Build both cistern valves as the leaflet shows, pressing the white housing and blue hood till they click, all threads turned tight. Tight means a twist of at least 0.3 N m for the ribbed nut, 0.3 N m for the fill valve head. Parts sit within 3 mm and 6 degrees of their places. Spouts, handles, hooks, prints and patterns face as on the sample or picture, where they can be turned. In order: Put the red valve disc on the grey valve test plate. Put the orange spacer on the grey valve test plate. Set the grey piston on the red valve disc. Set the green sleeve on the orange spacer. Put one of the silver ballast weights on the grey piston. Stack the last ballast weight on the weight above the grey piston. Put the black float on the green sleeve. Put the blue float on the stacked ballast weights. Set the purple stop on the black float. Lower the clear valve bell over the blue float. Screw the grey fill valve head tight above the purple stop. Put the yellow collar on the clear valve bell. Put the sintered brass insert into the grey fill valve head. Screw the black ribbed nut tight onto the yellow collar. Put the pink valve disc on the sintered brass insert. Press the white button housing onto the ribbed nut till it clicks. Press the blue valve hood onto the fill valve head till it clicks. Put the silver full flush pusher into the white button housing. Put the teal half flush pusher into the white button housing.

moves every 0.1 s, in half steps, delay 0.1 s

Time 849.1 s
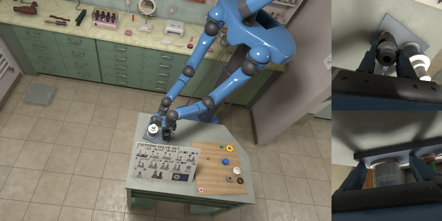C555 R530846439473569433593500462094e588787543 L549822423500600500404500527044e616778463

L500504497500604500500
L500504497500580500500
L500504497500536500500
hold
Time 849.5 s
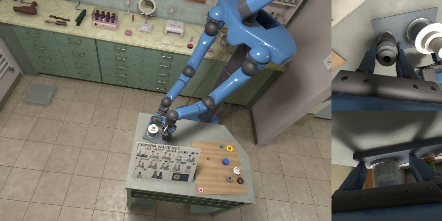C555 R530846439473569433593500462094e588787543 L549822423500600500432500574044e616778463

hold
L497504497500500500510
hold
hold
hold
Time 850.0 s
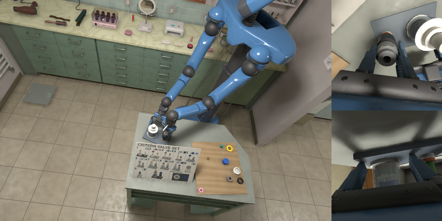C555 R530846439473569433593500462094e588787543 L549822423500600500433500574054e616778463

hold
hold
L499500499500494500500
L499502499500456500500
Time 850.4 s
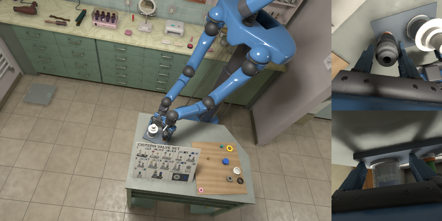C555 R530846439473569433593500462094e588787543 L549822423500600500431500573054e616778464

L497502497500418500500
L497502497500402500500
L497502497500398500500
L497502497501396499500
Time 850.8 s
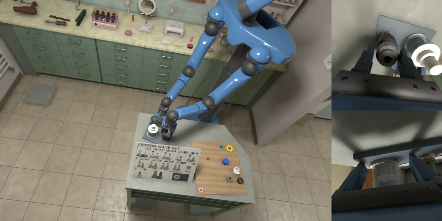C555 R530846439473569433593500462094e588787543 L549822423500600500400500502054e616778464

L497502497501396499500
L499502499500396500500
L499504499500398500500
L497504497500398500500
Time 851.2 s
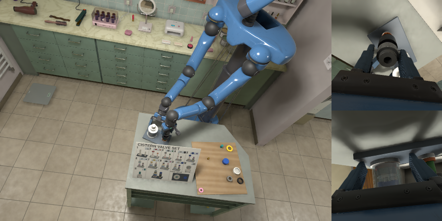C555 R530846439473569433593500462094e588787543 L549822423500600500428500431054e616778464

L497502497500396500500
L497502497500396500500
L499502499500398500500
L499502499501398499500
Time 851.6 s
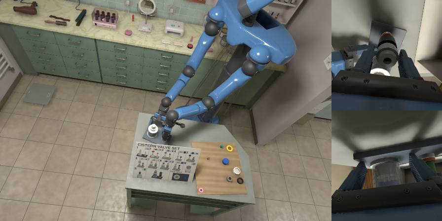C555 R530846439473569433593500462094e588787543 L549822423500600500498500400054e616778464

L497502497501398499500
L497502497500398500500
L497502497500396500500
L499502499500396500500
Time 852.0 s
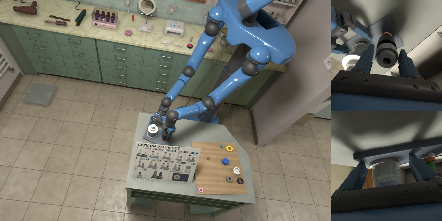C555 R530846439473569433593500462094e588787543 L549822423500600500570500428054e616778464

L497502497500396500500
L497504497500398500500
L497502497500398500500
L499502499500398500500
